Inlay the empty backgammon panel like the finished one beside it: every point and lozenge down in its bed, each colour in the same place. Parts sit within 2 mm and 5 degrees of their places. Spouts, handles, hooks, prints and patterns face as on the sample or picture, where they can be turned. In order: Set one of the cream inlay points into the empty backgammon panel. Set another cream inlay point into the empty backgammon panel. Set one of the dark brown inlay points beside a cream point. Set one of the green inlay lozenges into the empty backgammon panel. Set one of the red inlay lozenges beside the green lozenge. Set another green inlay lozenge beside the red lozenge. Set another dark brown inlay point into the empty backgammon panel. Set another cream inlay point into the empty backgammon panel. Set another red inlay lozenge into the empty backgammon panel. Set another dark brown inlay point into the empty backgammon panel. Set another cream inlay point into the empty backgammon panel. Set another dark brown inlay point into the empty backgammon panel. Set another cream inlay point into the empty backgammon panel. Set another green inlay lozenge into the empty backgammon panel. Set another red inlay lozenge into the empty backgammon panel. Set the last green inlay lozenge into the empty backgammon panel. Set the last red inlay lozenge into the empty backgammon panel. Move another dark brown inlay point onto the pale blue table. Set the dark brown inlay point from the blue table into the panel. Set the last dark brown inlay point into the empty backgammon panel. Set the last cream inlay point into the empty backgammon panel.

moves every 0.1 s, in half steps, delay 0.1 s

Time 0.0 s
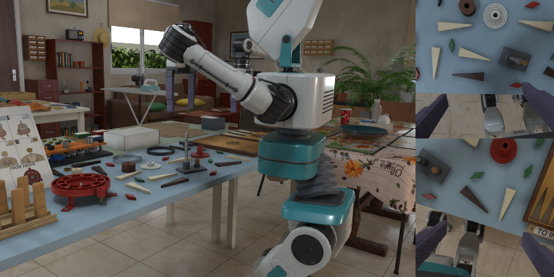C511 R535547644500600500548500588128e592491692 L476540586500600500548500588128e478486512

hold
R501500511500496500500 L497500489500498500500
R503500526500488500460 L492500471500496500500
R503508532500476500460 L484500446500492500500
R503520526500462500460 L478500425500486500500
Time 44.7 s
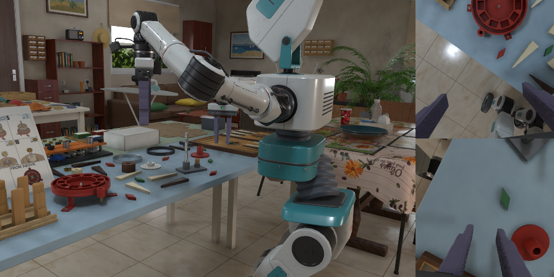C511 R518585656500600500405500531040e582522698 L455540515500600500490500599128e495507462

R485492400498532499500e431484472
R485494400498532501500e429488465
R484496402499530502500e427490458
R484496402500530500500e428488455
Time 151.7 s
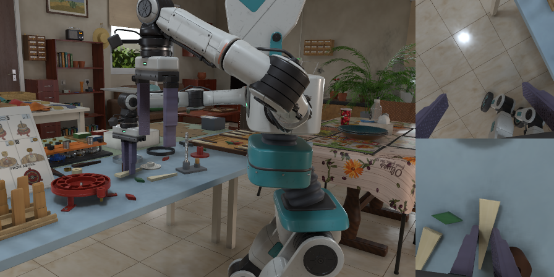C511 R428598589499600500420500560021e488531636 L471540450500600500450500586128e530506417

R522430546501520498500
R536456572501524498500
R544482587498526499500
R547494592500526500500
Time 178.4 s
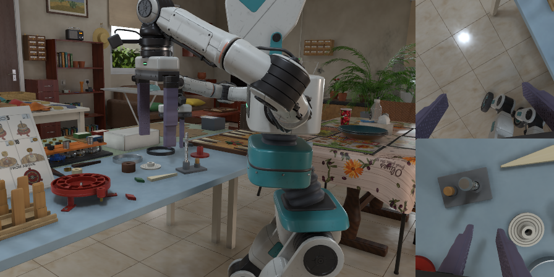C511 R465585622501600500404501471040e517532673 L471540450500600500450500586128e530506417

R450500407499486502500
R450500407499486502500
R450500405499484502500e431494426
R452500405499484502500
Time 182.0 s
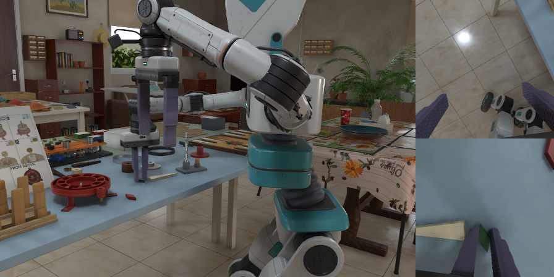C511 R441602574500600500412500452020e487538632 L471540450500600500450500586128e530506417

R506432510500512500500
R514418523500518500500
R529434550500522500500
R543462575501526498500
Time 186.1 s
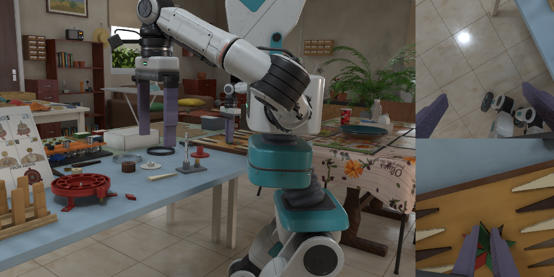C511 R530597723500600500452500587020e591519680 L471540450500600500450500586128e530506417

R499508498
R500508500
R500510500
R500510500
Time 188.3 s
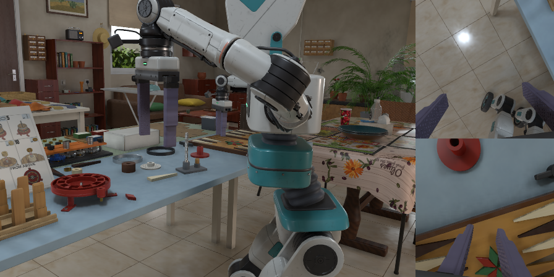C511 R515585704500600500460500592040e585520682 L471540450500600500450500586128e530506417

R438496412500510500500
R436500411499512502500
R438500412498512501500
R440500410498512499500
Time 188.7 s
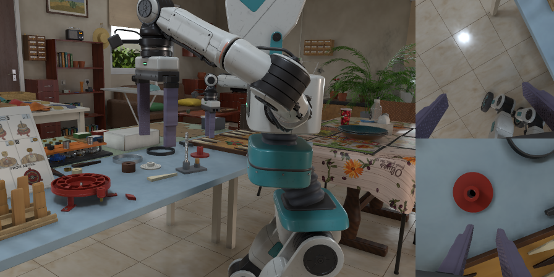C511 R501584685500600501468499595040e574522685 L471540450500600500450500586128e530506417

R443500409498512499500
R443500407498512499500
R445500408499512502500
R446500406499512502500
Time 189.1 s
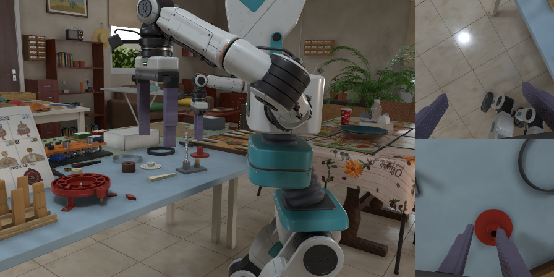C511 R488584664501600500476500597040e557527686 L471540450500600500450500586128e530506417

R448500404499512502500e410518489
R450500405498512499500e409514483
R450500405498510499500e404514473
R451500403500510500500e404510466
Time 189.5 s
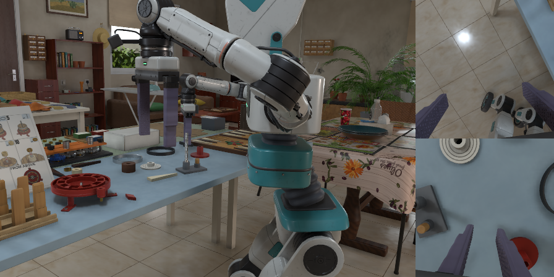C511 R478584646500600500484500599040e541530684 L471540450500600500450500586128e530506417

R453500401499512502500e408510459
R455500402499512502500
R458500401498512499500
R460500399498512499500
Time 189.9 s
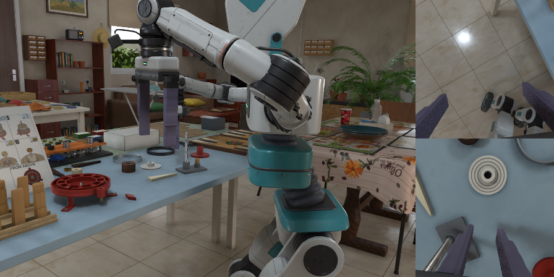C511 R466585622500600501494499600040e515533672 L471540450500600500450500586128e530506417

R460500399499512502500
R462500400499510502500
R464500398499510502500
R465500396499512502500e441496421
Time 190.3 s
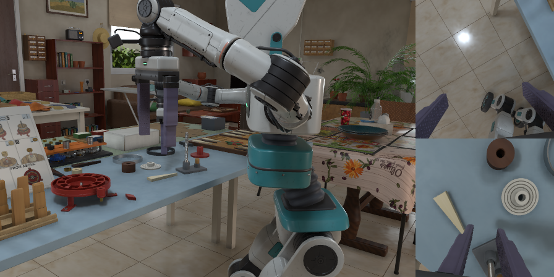C511 R459584602501600500501500600040e502534660 L471540450500600500450500586128e530506417

R467500397499512502500e446488418
R469500398498510501500
R471500396498510499500
R472498394499512502500
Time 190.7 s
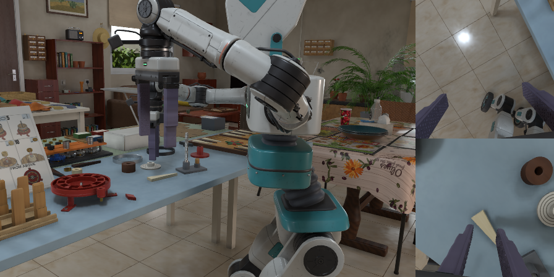C511 R450584576501600500511500599040e488532636 L471540450500600500450500586128e530506417

R474500395499512502500
R474502395499510502500
R476500395499510502500
R478502396498512501500
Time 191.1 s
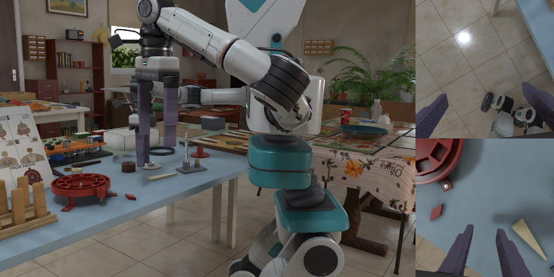C511 R445585556501600501519499598040e483531618 L471540450500600500450500586128e530506417

R480520403498512501500
R484540417499510502500e510502407
R490550447499508502500
R494550477499506502500
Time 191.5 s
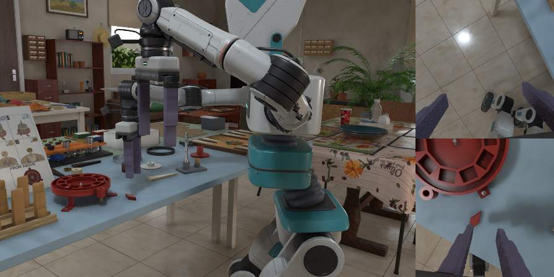C511 R441590533501600501528499596040e484531592 L471540450500600500450500586128e530506417

R495538495498504501500
R499522498498502501500
R500510500
hold
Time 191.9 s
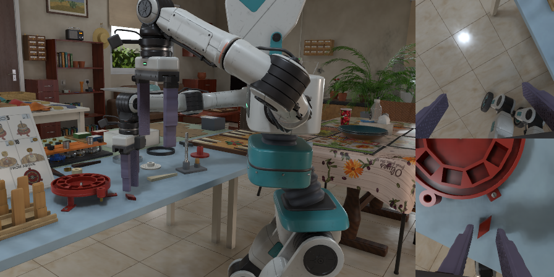C511 R440597532500600500531500595040e485534592 L471540450500600500450500586128e530506417

hold
hold
R500512500500498500497
R501524498
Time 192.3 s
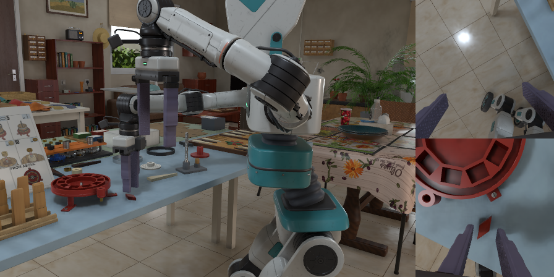C511 R440598532500600500530500595040e485535592 L471540450500600500450500586128e530506417

R501526498500498500500
R500518500
R500512500
R498508499
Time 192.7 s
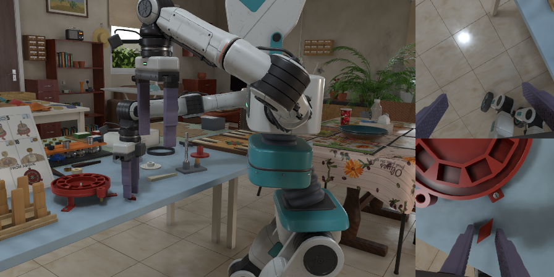C511 R440602532500600500529500596037e485537592 L471540450500600500450500586128e530506417

R500504500
hold
hold
R500500500500500500476
hold
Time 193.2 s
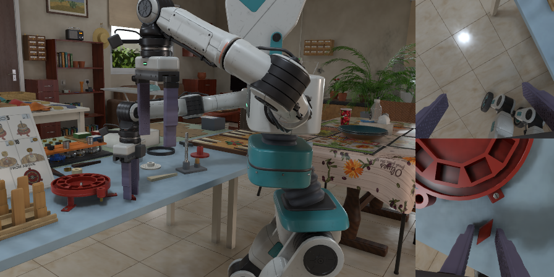C511 R440603532500600500529500596037e485537592 L471540450500600500450500586128e530506417

hold
hold
hold
hold
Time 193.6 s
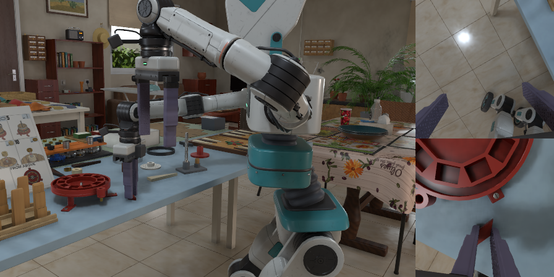C511 R440603532500600500529500596020e485537592 L471540450500600500450500586128e530506417

hold
R500500500500500500490
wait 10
R500480500500498500500
R499458504
R501432513500496500500
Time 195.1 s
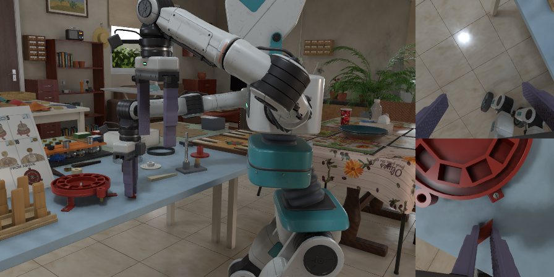C511 R440599532500600500528500596020e485535592 L471540450500600500450500586128e530506417

R505418526500492500500e489456530
R511436557501490498500
R515462585501490498500
R519484601501490498500
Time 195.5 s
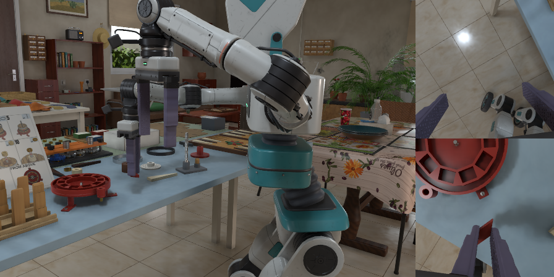C511 R442585543499600500522500598020e483530606 L471540450500600500450500586128e530506417

R522498606501490498500
R524502607501490498500e514510606
R524502605501490498500e521506602
R526502605501488498500e528508597
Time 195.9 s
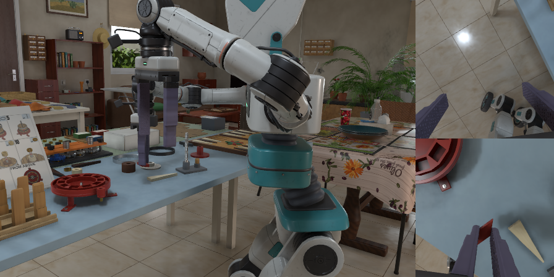C511 R447584566499600500514501599020e486532630 L471540450500600500450500586128e530506417

R528502606501488498500e534506593
R528502606501490498500
R529502604501490498500
R531500602502490499500
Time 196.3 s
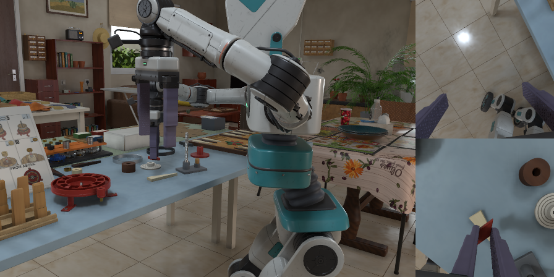C511 R454584590499600499506501600020e495533651 L471540450500600500450500586128e530506417

R533500603502490499500
R536500602501490498500
R536500602501490498500
R538502600501490498500
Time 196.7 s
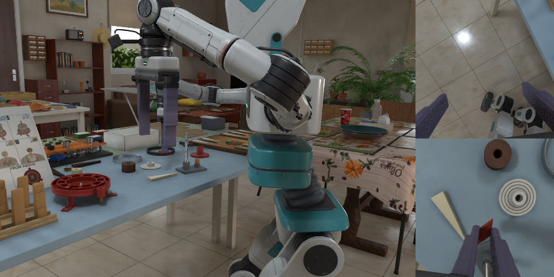C511 R461584612500600500498500600020e510534667 L471540450500600500450500586128e530506417

R539500598500488500500e581486560
R541500599502488501500
R542500599502490499500
R543500597501490498500
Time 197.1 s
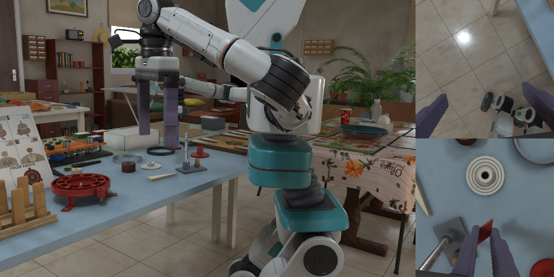C511 R469585631499600500490500599020e524532677 L471540450500600500450500586128e530506417

R545500598501490498500
R545500596500490500500
R547500597502490501500
R550500595502490501500
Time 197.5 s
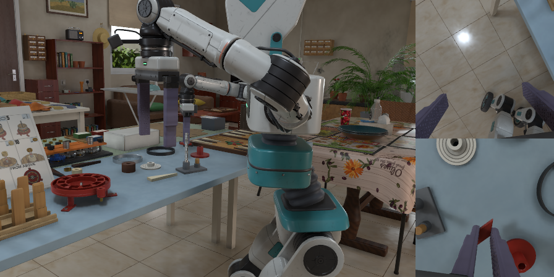C511 R481585656500600500481500598020e549529686 L471540450500600500450500586128e530506417

R550500595501490498500
R552500594501488498500
R553500592502488501500
R555500592502490501500
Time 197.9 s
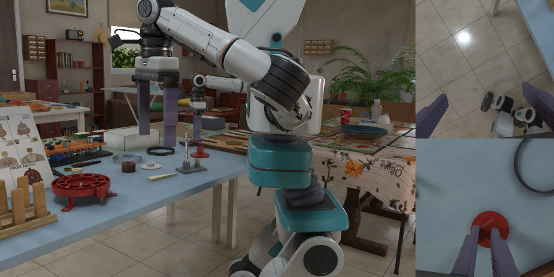C511 R492585676500600500473500596020e567524686 L471540450500600500450500586128e530506417

R555500591500490500500
R557500591500490500500
R560500590502488499500e551494489
R560502588502488499500
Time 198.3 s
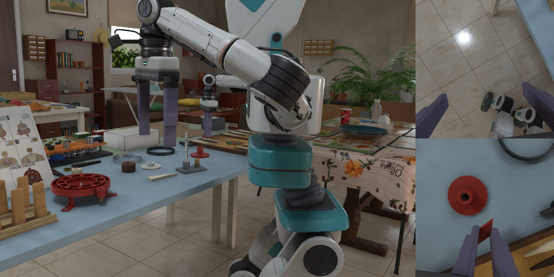C511 R505585696500600500465500594020e579521684 L471540450500600500450500586128e530506417

R560504588500490500500
R562508588500490500500
R563512586502488501500
R562520582502488499500
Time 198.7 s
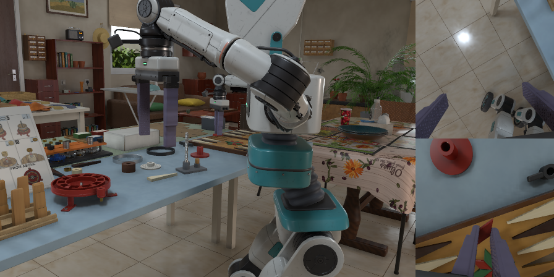C511 R519586716500600499458501591020e586519682 L471540450500600500450500586128e530506417

R560530575502490499500
R544538556502492501500
R528538535502494501500
R512528516
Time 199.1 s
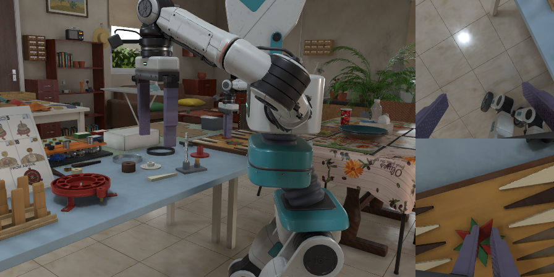C511 R529594728500600500452500588020e587519681 L471540450500600500450500586128e530506417

R503518505
R500510500500498500500
hold
hold
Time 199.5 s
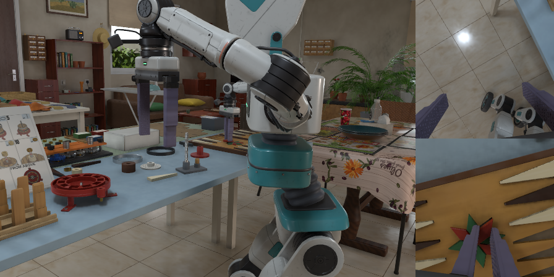C511 R530596729500600500451500587020e587519681 L471540450500600500450500586128e530506417

hold
R500500500
R500504500
R500510500
R500514500500500500510
R500510500500500500506
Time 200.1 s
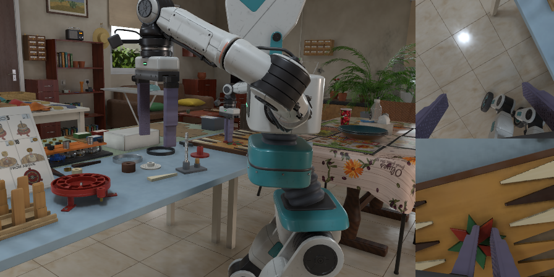C511 R530598729500600500451500587020e587519681 L471540450500600500450500586128e530506417

hold
hold
hold
R500492500
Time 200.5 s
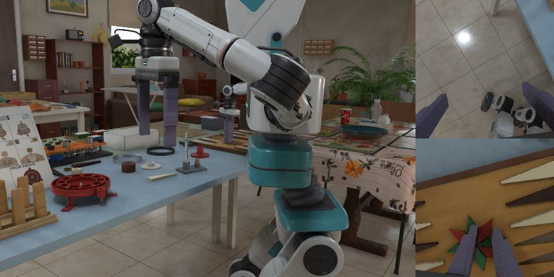C511 R530599729500600500451500587026e587519682 L471540450500600500450500586128e530506417

R500486500
R502488501
R500496500
hold
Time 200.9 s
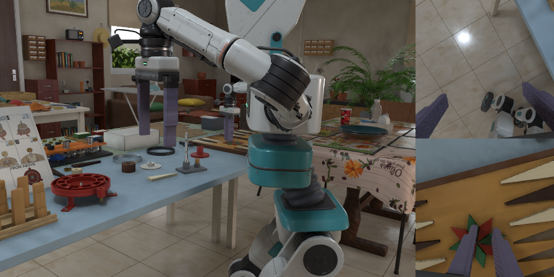C511 R530597729500600500451500587026e587519681 L471540450500600500450500586128e530506417

hold
hold
R500500500500500500482
hold
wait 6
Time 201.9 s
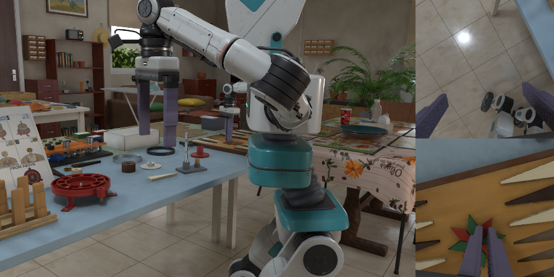C511 R530597729500600500451500587005e587519681 L471540450500600500450500586128e530506417

hold
R500506500
R498512499
R498518499
R500522500
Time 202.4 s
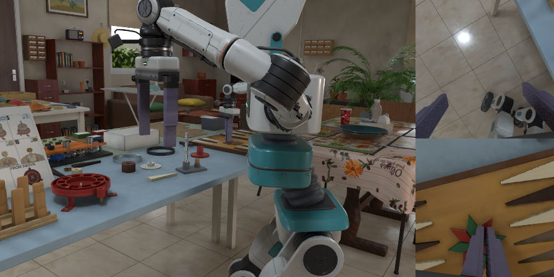C511 R530598729500600500451500587005e587519682 L471540450500600500450500586128e530506417

R501520498
R500528500
hold
hold
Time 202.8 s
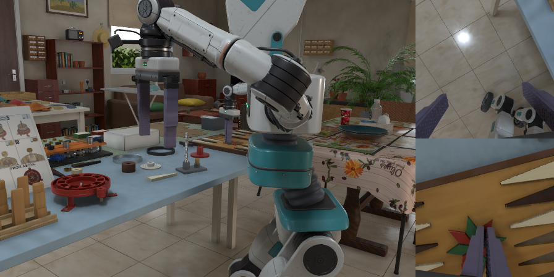C511 R530599729499600500451499587005e587519682 L471540449500600501450499586128e530506417

hold
R502508499e504508499
R502488499
R500470500
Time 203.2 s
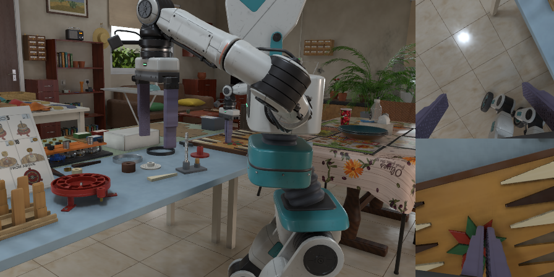C511 R530599729500600500451500587005e587520681 L471540450500600500450500586128e530506417

R498458499500500500535
R500460500
R502464501
R502466501
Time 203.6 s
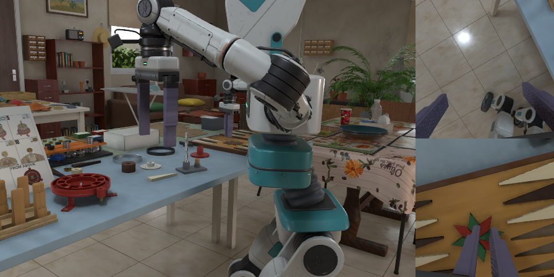C511 R530591729500600500451500587028e587520681 L471540450500600500450500586128e530506417

R500468500
R498480499
hold
R500500500
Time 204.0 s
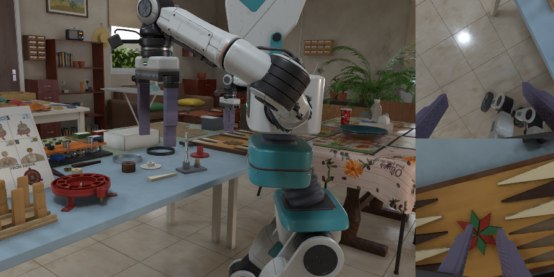C511 R530585729500600500451500587040e588519681 L471540450500600500450500586128e530506417

hold
B500500501
B501500506
B502500515
B503500525
R498500499 L501500498 B504500536
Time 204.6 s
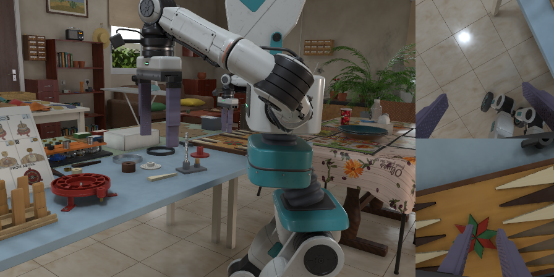C511 R524585727500600500448500586040e581519682 L474540447500600500447500585128e535506415

R498500499 B506500546
R496500499 L501500498 B507501554
B507501561
B508500567
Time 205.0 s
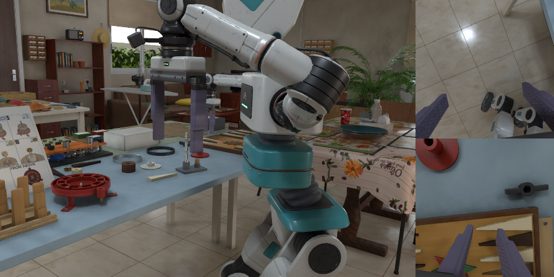C511 R494585719500600500436501577040e556519682 L487540434500600500435500576128e554506412

L502500501 B509500572
B509501576
R499500498 B509501578
B509501578
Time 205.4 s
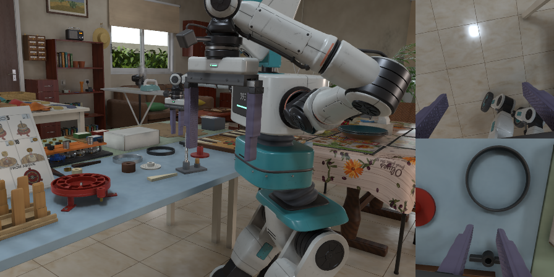C511 R459585701501600500423501563040e530519678 L508540420500600500422500562128e574506411

L500500500 B510501577
B509500575
B509500571
B508500565
